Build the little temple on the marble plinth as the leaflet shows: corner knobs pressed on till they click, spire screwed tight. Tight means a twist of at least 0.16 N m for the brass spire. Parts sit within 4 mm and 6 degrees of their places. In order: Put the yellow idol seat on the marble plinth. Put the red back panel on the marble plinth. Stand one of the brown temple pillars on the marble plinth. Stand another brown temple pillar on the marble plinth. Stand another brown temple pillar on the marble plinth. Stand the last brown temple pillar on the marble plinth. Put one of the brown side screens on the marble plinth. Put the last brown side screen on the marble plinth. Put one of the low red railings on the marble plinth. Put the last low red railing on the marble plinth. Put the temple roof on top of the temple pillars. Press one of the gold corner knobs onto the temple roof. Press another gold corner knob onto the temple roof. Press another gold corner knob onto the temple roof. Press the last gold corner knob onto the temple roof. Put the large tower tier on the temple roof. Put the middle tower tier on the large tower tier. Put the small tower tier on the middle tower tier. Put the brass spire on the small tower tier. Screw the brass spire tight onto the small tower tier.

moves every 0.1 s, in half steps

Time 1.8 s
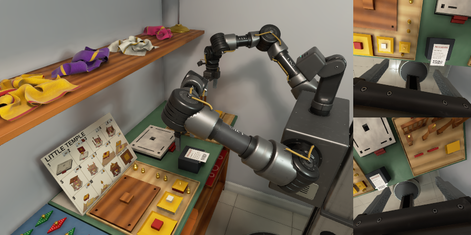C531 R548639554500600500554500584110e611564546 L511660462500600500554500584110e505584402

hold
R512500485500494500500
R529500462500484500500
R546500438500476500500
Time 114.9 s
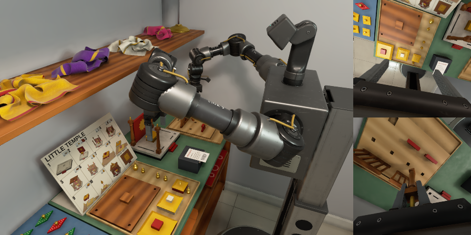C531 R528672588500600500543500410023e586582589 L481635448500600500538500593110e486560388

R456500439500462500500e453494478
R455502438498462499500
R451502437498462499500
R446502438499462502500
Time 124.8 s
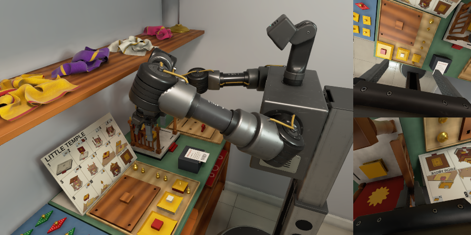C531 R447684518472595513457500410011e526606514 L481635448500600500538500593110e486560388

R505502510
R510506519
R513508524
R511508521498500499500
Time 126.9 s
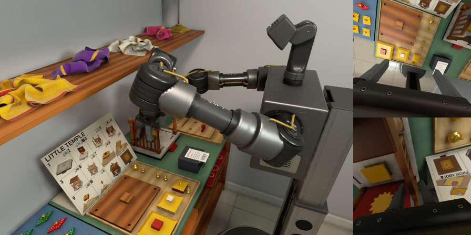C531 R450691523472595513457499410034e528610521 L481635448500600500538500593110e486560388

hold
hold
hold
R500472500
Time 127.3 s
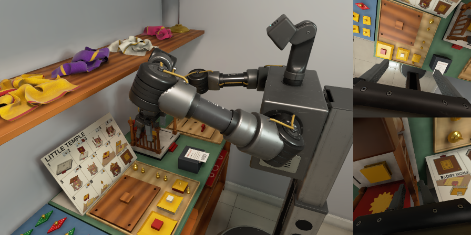C531 R450691523472595513457500410034e528610521 L481635448500600500538500593110e486560388

R502446501500502500500
R505442508500506500500
R516460521500512500500
R536474547500522500500
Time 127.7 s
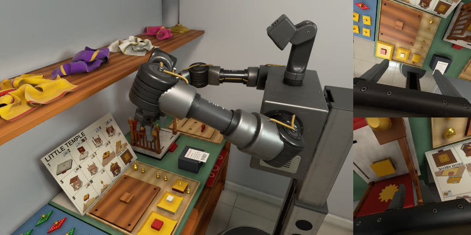C531 R452681526472595515452500412034e528604526 L481635448500600500538500593110e486560388

R554482573501530498500
R564488592498532499500
R569492596498530499500e542484599
R575496598500528500500e549478593 Le500500500
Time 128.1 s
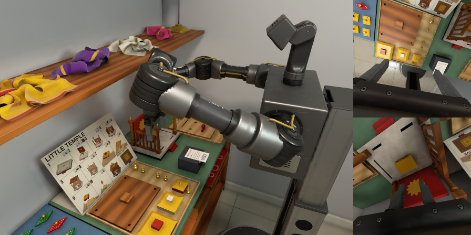C531 R465679545476595520434499425034e536601546 L481635448500600500538500593110e486560388

R573496595501528498500e550472583 Le499500502
R573496595501528498500e551478574
R573498597498530499508e552476568
R571500597498530499500e552480562
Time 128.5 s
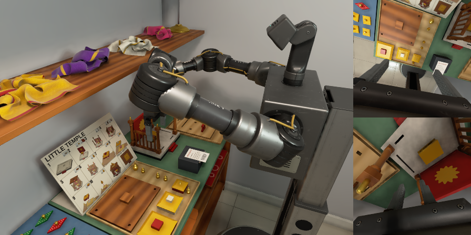C531 R478678562480595524421500438037e547596562 L481635448500600500538500593110e486560388

R572500599500532500500e550480555
R573502597501534498500e550482548
R575504598501538498500
R572504595500540500500
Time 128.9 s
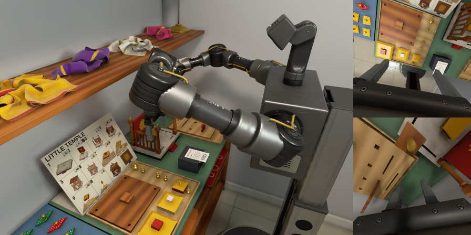C531 R495679585488595529407500463042e557593573 L481635448500600500538500593110e486560388

R573506595500540500500
R572506593500540500500
R574508594500540500500
R574508594501540498500
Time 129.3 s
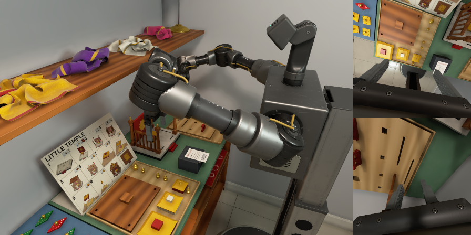C531 R510680604497595531400499491042e568595581 L481635448500600500538500593110e486560388

R575508592501540498500
R573508591500542500500
R575508592500542500500
R577510592500540500500
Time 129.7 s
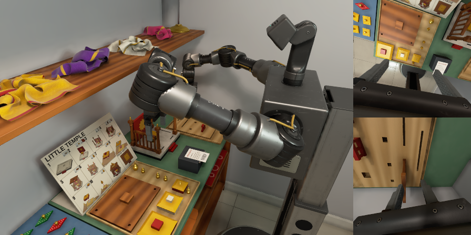C531 R525682623506595530402500520042e575597585 L481635448500600500538500593110e486560388

R574512587500540500500
R565512577503536499500
R550508561503528499500
R529504536
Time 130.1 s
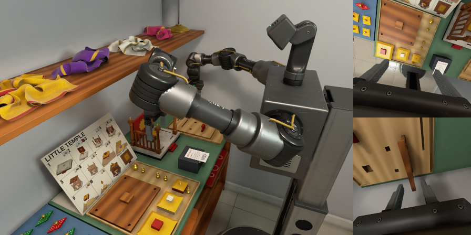C531 R537684638513595528409500542042e576601586 L481635448500600500538500593110e486560388

R510500512500506500500
hold
hold
hold
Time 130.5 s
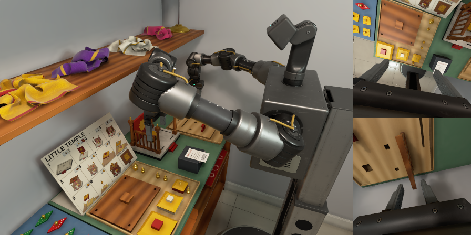C531 R538684639513595528410500543042e575602585 L481635448500600500538500593110e486560388

R496518499502498501500
R494536498
R497544497500498500500
R498538499
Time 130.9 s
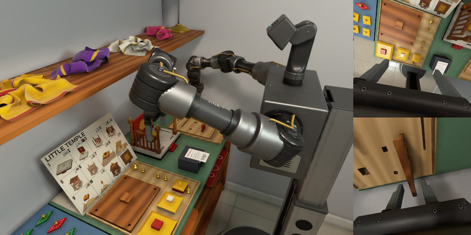C531 R537691638513595528409500542042e574605585 L481635448500600500538500593110e486560388

R498526499
hold
R501500498
R503498499500500500460
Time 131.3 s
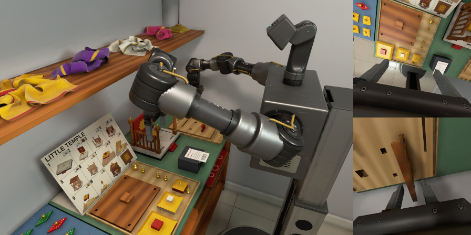C531 R537693638513595528409500542042e573607584 L481635448500600500538500593110e486560388

R502500501500500500460
R500500500500500500464
hold
hold
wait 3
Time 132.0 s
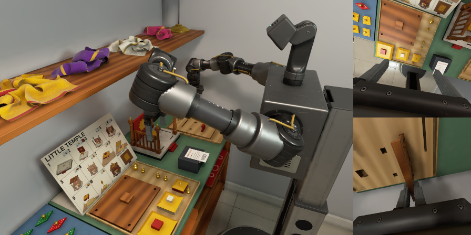C531 R537693638513595528409500542011e573607584 L481635448500600500538500593110e486560388

hold
hold
R500474500
R499452497500496500500e514460509
R490448488500486500500
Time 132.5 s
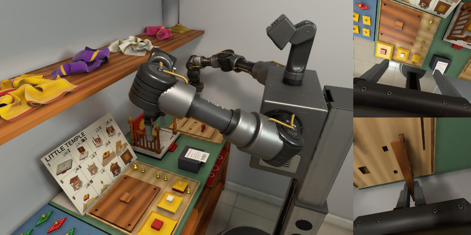C531 R537689638513595528409500541011e575604585 L481635448500600500538500593110e486560388

R477462475500474500500
R463474463500464500500
R452480452500460500500
R444484443500460500500
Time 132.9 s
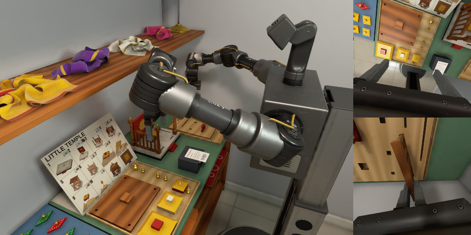C531 R529682630505595531401500516011e578598587 L481635448500600500538500593110e486560388

R444486439500460500500
R442488438500460500500
R444490439500460500500
R441494440498458499500
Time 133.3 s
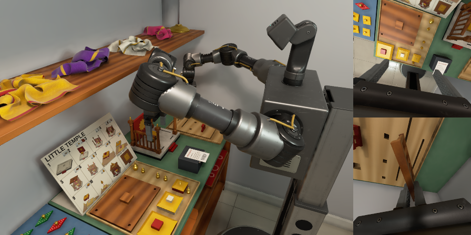C531 R517680617496595531401500487011e576595586 L481635448500600500538500593110e486560388

R441496440497458501500
R441498442499460502500
R441498442500460500500e470492483
R441500442500460500500e467490479
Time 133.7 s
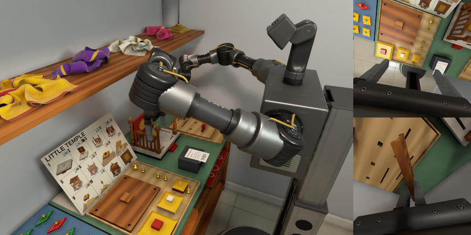C531 R504680605487595528409500458011e571594583 L481635448500600500538500593110e486560388

R439502441500460500500
R441504442500460500500
R439504441500460500500
R441508442500460500500
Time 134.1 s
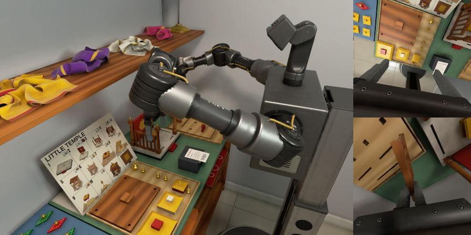C531 R492681593480595524424501434011e564593578 L481635448500600500538500593110e486560388

R441508440499460502500
R441508440499458502500
R442510442500460500500
R447510448500464500500
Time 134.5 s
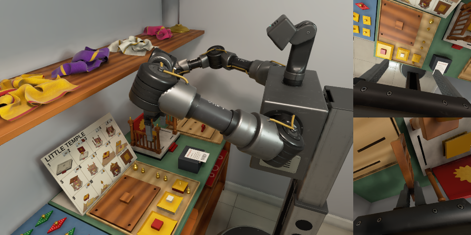C531 R480683581474595517447500415011e556595572 L481635448500600500538500593110e486560388

R453508453500468500500
R472504473500480500500
R489502490
hold
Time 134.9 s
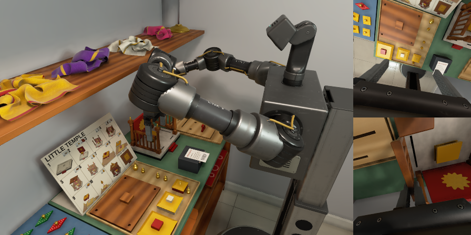C531 R475684576472595514457500410011e552596567 L481635448500600500538500593110e486560388

R502498501
hold
hold
R496504488
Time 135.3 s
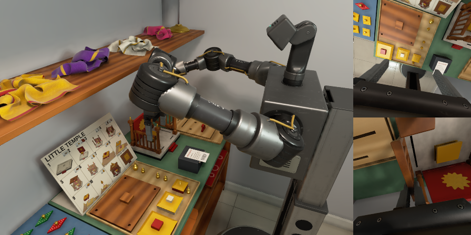C531 R475684576472595514457500410011e552596568 L481635448500600500538500593110e486560388

R491508478
R489508472
R488508474
R494508483
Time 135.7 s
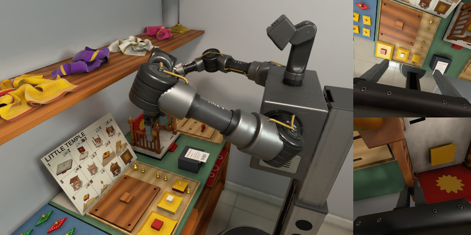C531 R472686571472595514457500410011e549597565 L481635448500600500538500593110e486560388

R498508493
R501510498499498502500
R502514501
R502520501
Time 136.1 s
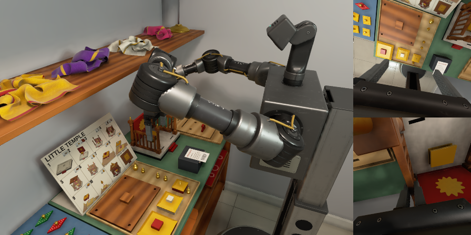C531 R472688570471595513458500409011e549599565 L481635448500600500538500593110e486560388

R501526498
R501518498
hold
hold
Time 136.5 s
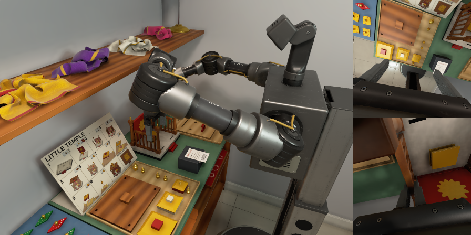C531 R472691570471595514458500409011e549601565 L481635448500600500538500593110e486560388

R503504499498500499523
hold
R500502500
hold
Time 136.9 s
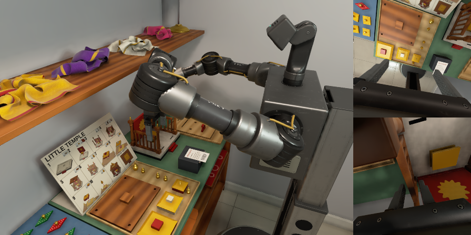C531 R472692570472595513458500409034e549601565 L481635448500600500538500593110e486560388

hold
hold
hold
R500472500
R502448501501502498500
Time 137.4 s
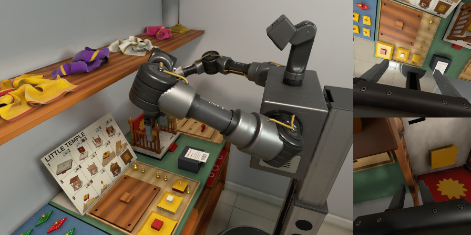C531 R472690570472595513458499409034e549600565 L481635448500600500538500593110e486560388

R508444501499508497500
R518460502498514495500
R537476509496524492500e508474507
R554486516493532489500e519478518
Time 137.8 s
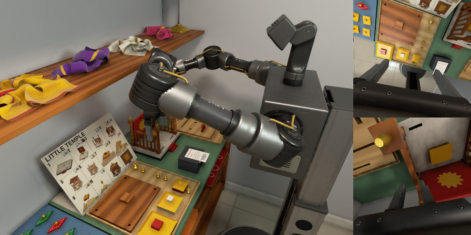C531 R478680572477596514446500416034e550594566 L481635448500600500538500593110e486560388

R571496520492534488500
R579500523492534488500
R582504522491536490500
R578506518491536490508
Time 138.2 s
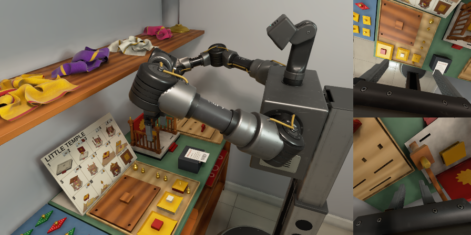C531 R493681576488598513427499432034e558592573 L481635448500600500538500593110e486560388

R574508514489536490500
R567508510488536491500e531500524
R561510508488536491500e530494522
R554510503488534493500e527496519
